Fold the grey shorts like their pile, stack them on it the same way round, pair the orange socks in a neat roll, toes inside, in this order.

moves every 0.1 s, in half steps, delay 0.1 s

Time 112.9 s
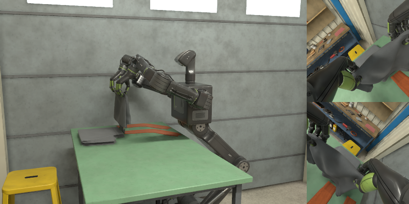C509 R439560727513599497411510455006t517542622i520564625m503561625r487558622l472559609e472549803 L454560683508599509598490518003t517457621i521437625m504440625r487443622l472443609e509535618

R474532488502500499500 L475532490501500497500
R475538490501500497500 L475538490501500497500
R475540490501500497500 L475542490
R475540490501502497500 L475542490502500499500
R475540490501502497500 L474540488501500497500
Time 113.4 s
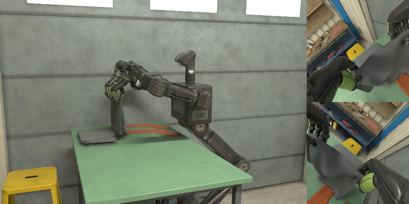C509 R432571724516599498412513455006t517542622i520563625m503561625r487558622l472558609e470553801 L446571680511599510598487518003t517457621i521437625m504440625r487443622l472443609e506542618

R475540490501500497500 L477542489501500497500e494520499
R475540490501500497500 L478542490501500497500
R478540490502500499500e494510490 L475540490
R478540490502500499500 L475540490502500499500
R475536490501500497500 L477538489502500496500
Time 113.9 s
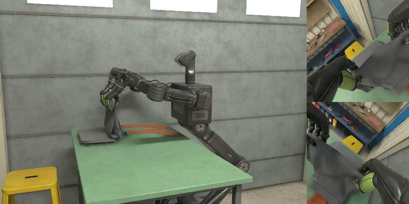C509 R424583722518598499412516455006t517542622i520563625m503561625r487558622l472558609e468557798 L439583678514598511597484518003t517457621i521438625m504440625r487443622l472443609e504548618

R475534490501500497500 L475534490
R475534490 L475534490501500497500
R476530491501500497500 L478530490
R478526490 L478528490
R480524491 L480524491502498499500
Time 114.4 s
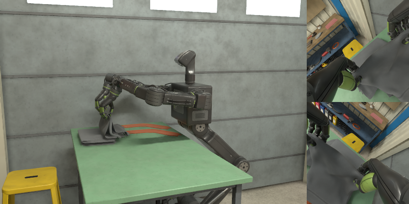C509 R417592719521598500413519455006t517542622i520563625m503561625r487557622l472558609e466561794 L432592675516598512597482517003t517457621i521438625m504440625r487443622l472443609e502554620

R481522493502500499500 L481520493
R484516493 L484516493
R492508495 L492510495500500500500
hold
hold
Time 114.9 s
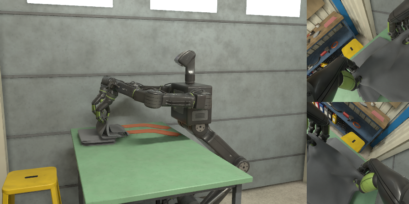C509 R413597718522598501413520455006t517542622i520563625m503561625r487557622l472558609e465563791 L428597674517598513596481518003t517457621i521438625m504440625r487443622l472443609e501556621

L503496498
L503496498500500500500
hold
R502498496 L502498499
hold
hold
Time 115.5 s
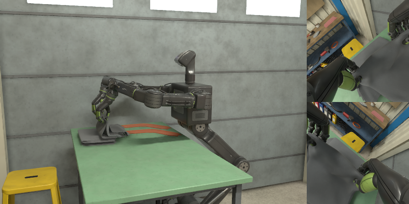C509 R413597718522598500413520455006t517542622i520563625m503561625r487557622l472558609e465563791 L428597674517598513596481518003t517457621i521438625m504440625r487443622l472443609e501556621

R502496499
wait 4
R498502497 L498502497
R490508495 L491508494
R484512493 L486512492e493500511
R483514492 L483514492
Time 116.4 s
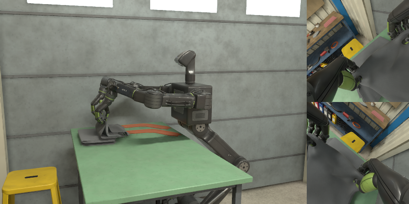C509 R411598717522598500413520455006t517542622i520563625m503561625r487557622l472558609e464564789 L426599673518598512596480518003t517457621i521438625m504440625r487443622l472443609e501557622

R481514493 L481514493
R479514492500502500500 L479516489500500500500
R478516490 L477516489
R477518489 L476518491
R475518490498500501500 L475520490
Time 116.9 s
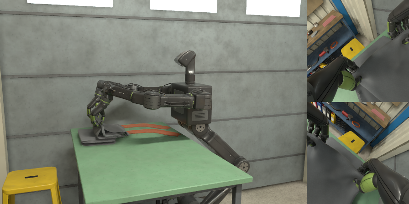C509 R404604715522597500413520456006t517542622i520563625m503561625r487557622l472558609e462566784 L419604671518598513596480518003t517457621i521438625m504440625r487443622l472443609e499559626

R475518490 L474518488498500501500
R473516491499500503500 L474516488
R472516489e494502471 L474518488498500504500
R472516489498500504500e493500474 L474518488499500506500
R474516488499500506500 L475516490
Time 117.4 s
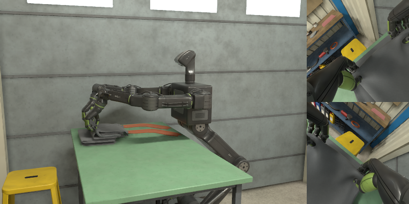C509 R396609712521598499412518455006t517542622i520563625m503561625r487557622l472558609e461567778 L411609668516598511597482517003t517457621i521438625m504440625r487443622l472443609e496562632

R478514490 L478514490499500503500
R479508492499500506500 L478508490499500506500i499521492
R481510493499502506500 L480510491499500506500
R483508492499502506500 L484510493499500506500
R486506492 L489506493499498506500
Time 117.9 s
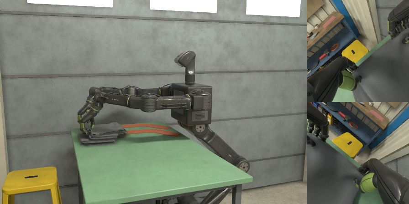C509 R390613710517599498412514456006t517542622i520563625m503561625r487558622l472558609e460568772 L404613666513599511597485517003t516457621i520437626m504440625r487443622l472443609e494565638

R490504495499500503500 L491504494
R496500498499500503500 L495502496499500503500
hold
R502496499
hold
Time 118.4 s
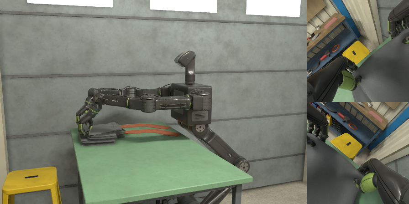C509 R388614709516599498411513456006t517542622i520563625m503561625r487558622l472558609e460569771 L403614666511599510598487518003t516457621i520437626m504440625r487443622l472443609e494565639

hold
hold
hold
L503496498
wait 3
R502498496499500503500 L502498496499500503500
R501500494499500506500 L501500494498500504500
R499500494499500506500 L500502493499500506500
R499500494497500507500 L500502493498500508500
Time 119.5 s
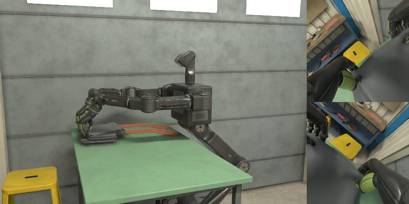C509 R387614708513599497411510455006t517542622i520563625m503561625r487558622l472558609e460570771 L402614665509599509598490518003t516457621i520437626m504440625r487443622l472443609e494566638

R499500491498500508500 L499502491498500508500
R499500491498500508500 L499500491498500508500
R499502491498500508500 L500500493497500507500
R501502494499500506500 L501500494499500506500
R501500497 Lt503474486
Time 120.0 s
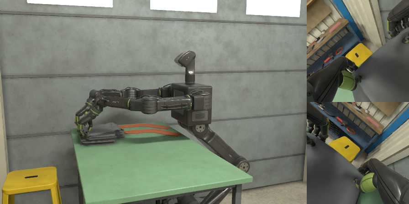C509 R386615707506600495411503455006t517542622i520564625m503561625r487558622l472558609e460571773 L401615663502600507598497518003t516456621i520437626m504440625r487443622l472443609e496567634

R501498497498500501500 L501498497
Ri500478492
hold
Rt502525488i500480493m501491497 Lt503477488i501520492m501509496
R502496499500500504500t502521491i500482494m501492498r500498500 L503498498498500504500t502483492i501517494m501507497
R502494499500500507500t501519491i500483494m501493497 L502496499497500507500t501485494i500515495m501506497
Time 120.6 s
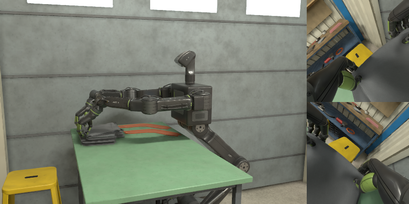C509 R386615706506600494411502455006t517542622i520564626m503561625r487558622l472558609e460571773 L401615663502600507598497518003t517457621i521437626m504440625r487443622l472443609e496567633

R501494497498500508500t500513495i501486496m501495498r500500499l500501500 L499494498498500508500t500491497i499512496m500505498r500500499l500499501
R496494498496500509500t499498500i501495498m500500499r500505500l500506500 L498494497498500508500t499504501i499504498m500499499r500494500l500493501
R496494498498500508500t498488502i500501499m500504500r500508500l500508500 L497496495496500509500t498513502i500498499m500495500r500491500l501492500
R495494496498500508500t498488502i500503500r501507500l500508500 L495496496496500509500t498514502i500497500m500495500r500492500l501493500
R495494496498500508500t499485501i500508500m500508500r501508499l500509500 L495494496498500508500t498517501i500492500m500492500r500492500l500492500
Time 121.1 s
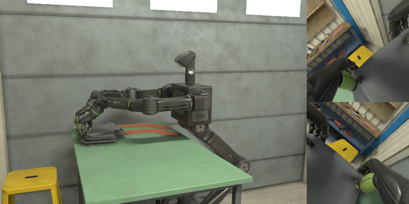C509 R384614706498600492411495455015t516533624i521563625m504564625r487564622l472565609e461572776 L399614662494600504598505518014t516466623i521437625m504436625r487437622l473436609e496567631

R496494498498500508500t499489500i500507500m500505500r500505500l500506500 L496494498498500508500t499514501i500493500m500495500l500493500
R495494496498500508500t500491500i500507500m500507500r500507500l500507500 L496494498498500508500i500493500m500493500r500493500l500492500
R493494497498500508500t500497500m500504500 L494494499498500508500t500504500i500495500m500495500r500494500l500493500
R492494495496500509500t500497500i500504500m500505500r500506500l500506500 L492494495496500509500t501502500i500496500m500495500r500494500l500494500
R491494496496500509500t500497500i500504500m500504500r500505500l500505500 L492494495496500509500t501502500i500496500m500496500r500496500l500496500
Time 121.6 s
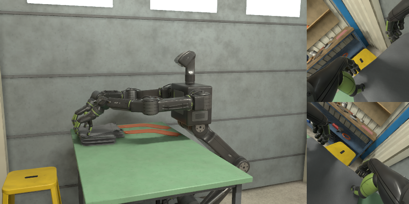C509 R382613705491599490412487455039t515520624i521573625m504573625r488573622l472575609e461573776 L396613661486599502598513518040t514481624i521426625m504427625r487426622l473424610e497568631

R490494495497500511500 L490494495497500511500
R487494494497500511500t500497500i500503500m500503500r500502500l500503500 L487494494496500512500t500502500i500497500m500497500r500498500l500498500
R484494493496500512500 L483494492496500512500t500502500
R481494493496500512500t501498500i500502500m500502500r500502500l501502500 L481494493496500512500t500502500i500498500m500498500r500497500l500498500
R481494493496500512500 L483494492496500512500t500502500
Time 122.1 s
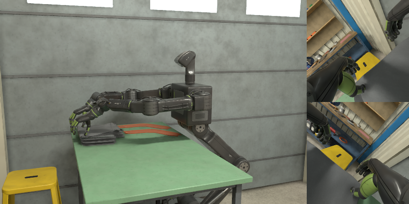C509 R377612703481597486414477455048t515515624i521578625m504578625r488578622l472581609e461574776 L392612660476597498596524517047t515484624i521422625m504422625r487422622l472420610e496569631

R484494493497500514500t500498500i500502500m500502500r500503500l500502500 L486494492496500512500t500502500i500498500m500498500r500498500l500498500
R490494495497502514500t500499500r500502500 L489494493497500511500
R494492494496500512500i500502500m500502500 L495492496497500511500t500502500i500498500r500498500l500498500
R498488497i500501500 L499488498498500508500t500501500m500499500
R502482499499500503500i500501500r500501500l500501500 L502484499t500501500m500499500e502488499
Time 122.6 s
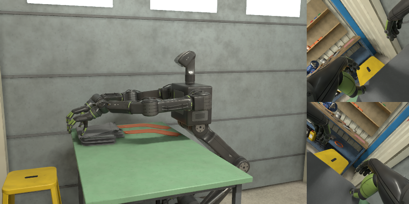C509 R373611702471594483417466456054t515512625i521580625m504581625r488581622l472583609e461576776 L388611658467594495593534516052t515487625i521420625m504420625r487419622l472417610e497569631

R503476498e500486500 L504476500
R504470500t500499500i500501500m500501500r500501500l500501500 L506468499t500501500i500499500m500499500l500499500
R504458500t500499500r500501500 L504460500
R507464500i500501500r500501500l500501500 L506464499t500501500m500499500r500499500
R507458500 L506456501t500501500
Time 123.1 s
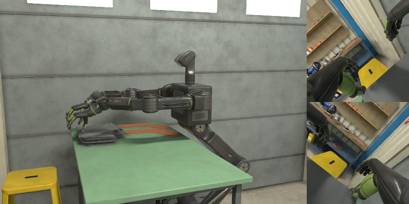C509 R373604702470594483417466456055t515512625i521581625m504582625r488582622l472584609e461572776 L388604658466594494593534516054t515488625i521418625m504418625r487418622l472416610e497564631

R507458500 L507456500
R507470500 L507472500
R504488500
hold
hold
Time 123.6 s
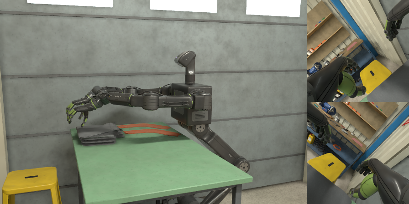C509 R374597702470594483417466456055t515511625i521582625m504582625r488582622l472585609e461569777 L388597659466594495593534516055t515488625i521418625m504418625r487418622l472416610e497561630

hold
B494498499
B483496497
B470493495
L512488504499500503500 B459489494
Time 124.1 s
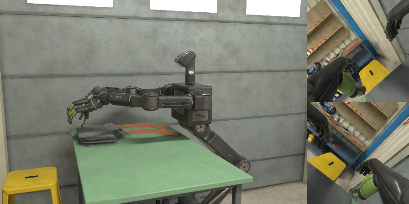C509 R377598705471594483416466457055t515511625i521582625m504582625r488582622l472585609e467569782 L391598662467594495593534516055t515488625i521418625m504418625r487418622l472416610e502561634

B451487493
B445486492
B440485490
B438484490
B439484491
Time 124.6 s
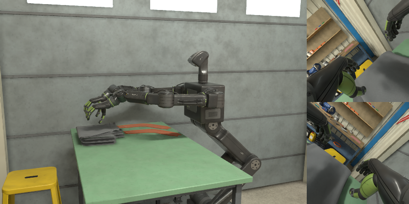C509 R403597727470594484415466460055t515511625i521582625m504582625r488582622l472585609e496569801 L416597683466594496593535513055t515488625i521418625m504418625r487418622l472416610e527561652

B443485491
B449487492
B457489493
B467492495
B478494496
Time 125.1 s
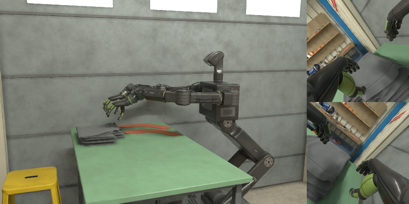C509 R429597747469594485414465462055t515511625i521582625m504582625r488582622l472585609e522569816 L441597703465594497593535510055t515488625i521418625m504418625r487418622l472416610e548561668

B490497498
hold
hold
hold
hold
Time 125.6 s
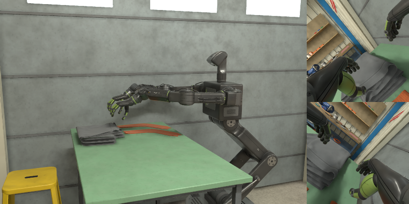C509 R431598750469594485414466462055t515511625i521582625m504582625r488582622l472585609e524569818 L443598705466594497593534510055t515488625i521418625m504418625r487418622l472416610e550561669

hold
hold
hold
hold
hold
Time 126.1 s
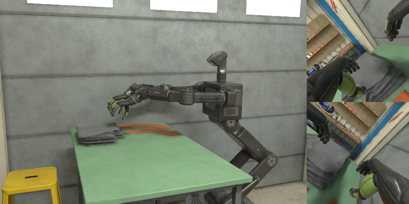C509 R432597750469594485414466463055t515511625i521582625m504582625r488582622l472585609e524569818 L444597706465594497593535509055t515488625i521418625m504418625r487418622l472416610e550561669

R506496501 L518496506500502500500
R509496504501500497500l501499500 L534496514501506497500
R510498505502502496500 L543496516500508496500
R510500505502502496500t500502500i500499500m500499500r500499500l500499500 L545498519500508496500t500498500i500501500r500501500l500501500
R510500505502500496500t500501500 L549498522500508496500t500499500m500501500
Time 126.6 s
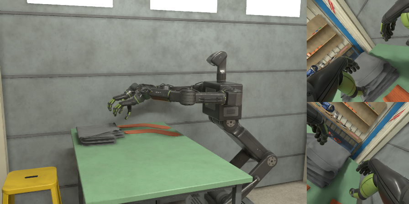C509 R433597751471595486413468463055t515511625i521582625m504582625r488582622l473584609e524569819 L450597709467594498594533505055t515488625i521418625m504418625r487418622l472416610e552560663

R510500505502500496500l500499500 L551500522499508494500m500501500
R511500507502502496500 L555500525500510493500e507488481
R510502508503502493500t500501500r500499500l500499500 L557500528500512493500t500499500r500501500l500501500
R510504508503502493500t500505500i500497500m500498500 L559502527499510494500t500495500i500503500m500501500
R511504507501500494500t500501500i500499500m501500500r500499500l500499500 L558502530500512493500t500500499i500501500m500500501r500501500
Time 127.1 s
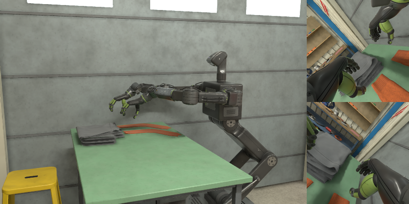C509 R435598754475596489411473463053t515513625i521581625m504581625r488581622l472583609e525569820 L465598716472596500596528497053t515487625i521419625m504419625r487419622l472417610e555558657

R511506507503500493500t500504500i500497500m500498500r500499500 L557502528500512493500t500496499i500503500m500502500
R510506508504502495500t500501500i500499500m500499500r500499500l500499500 L560504529500512493500t500499500i500500501m500501500r500502500l500501499
R510506505504502495500t500499500r500499500 L561504531499512491500t500500501m500502499e507492489
R511508507503502493500t500499500m500499500r500498500l500499500 L561504531499512491500t500500501i500501500m500501500l500501500
R510508505503502493500 L559506532499514494500t500501500i500501499m500501500
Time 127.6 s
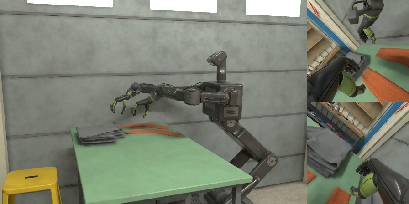C509 R438601756480598492409479464048t515515625i521578625m504579625r488580622l472581609e525569821 L481599725479598503597522486049t515485625i521421626m504421625r487421622l472419609e556557654

R509510506503502493500t500501500i500499500l500499500 L559508532500514493500t500499499i500502499r500501500l500501500
R508510505503502493500m500499500 L557506531499512491500m500501500
R508510505503502493500r500499500l500499500 L557506531499512491500t500499500i500499500l500501500
R509510504503500493500 L555508532498516492500t500495500i500502500m500501500e500494500
R508510505503500493500 L553512529498516492500t500500501i500500501e500494500
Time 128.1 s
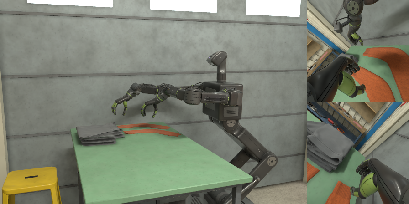C509 R440604758486599495408485465047t515516625i521578625m504578625r488578622l472580609e525569821 L496602734486599504595515474046t515483624i521423625m504422625r487422622l472420609e557557653

R508512505503502493500 L551512530499516494500t500501500
R507514503503502493500t500501500i500499500 L548516529499516494500t500502500m500501500r500501500
R507514503501502494500m500499500 L546518526497516495500
R507514503501502494500 L543518525497516495500
R505514504501502494500 L542520526497516495500
